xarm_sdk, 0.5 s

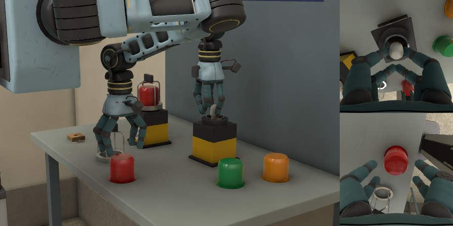R 246 -26 88, 0 1 -100, -100 -9 0, 68, tips 19 -43 131, 19 42 131, -19 42 131, -19 -42 131. L 516 -21 146, 0 0 -100, -23 -97 0, 19, tips 19 17 131, 19 -18 131, -19 -6 127, -19 5 127. Base. Camera -269 -1104 453, 51 83 -23, 85 -52 0
right.set_servo_cartesian([246.5, -25.8, 87.8, -179.9, 0.4, -84.7])
right.set_gripper_position(519)
right.move_thumb(18.6, -42.7, 130.7)
right.move_index(18.6, 41.8, 131.3)
right.move_middle(-18.6, 41.8, 131.3)
right.move_ring(-18.6, -42.2, 131.3)
left.set_servo_cartesian([515.7, -20.8, 146.1, 180.0, -0.1, -13.1])
left.set_gripper_position(142)
left.move_thumb(18.7, 17.2, 130.8)
left.move_index(18.6, -17.7, 131.0)
left.move_middle(-18.6, -6.5, 127.1)
left.move_ring(-18.6, 4.7, 127.0)
base.move(0.0, 0.0, 0.0)

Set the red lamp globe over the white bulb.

right.set_servo_cartesian([246.5, -25.5, 87.8, -179.9, 0.3, -84.7])
right.set_gripper_position(525)
right.move_thumb(18.6, -43.4, 130.7)
right.move_index(18.6, 42.7, 131.3)
right.move_middle(-18.6, 42.5, 131.3)
right.move_ring(-18.6, -42.3, 131.3)
left.set_servo_cartesian([533.9, -5.6, 145.3, 180.1, 0.0, -88.2])
left.set_gripper_position(33)
left.move_thumb(18.6, 1.2, 124.3)
left.move_index(18.6, 6.1, 120.4)
left.move_middle(-18.6, 5.0, 120.9)
left.move_ring(-18.6, -6.7, 120.5)
base.move(-0.1, 0.0, 0.0)
